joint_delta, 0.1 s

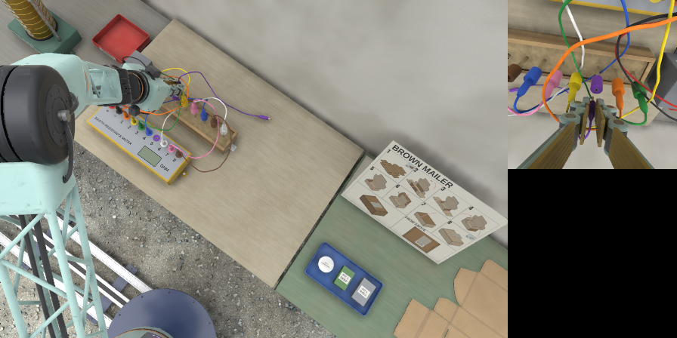R joints -39 45 109 -94 21 129, 796 465 168, 56 0 -83, 0 100 0, 11. Torso joints 155. Camera 419 0 1282, 26 8 -96, 58 -81 9

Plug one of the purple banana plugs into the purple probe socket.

R496493508487506515489
